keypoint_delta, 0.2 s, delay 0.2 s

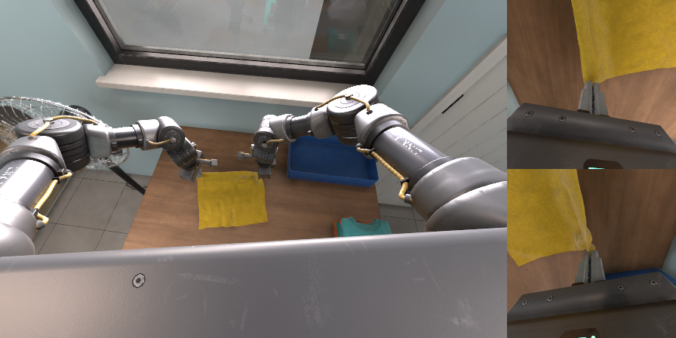R 36 760 401, -1 99 15, -6 -15 99, 2. L -224 740 381, -1 99 15, -29 14 -95, 2. Base. Camera 854, 0 88 48, 100 0 0

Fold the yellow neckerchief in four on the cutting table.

R503485466499501487499501496 L502485465503499496501501487
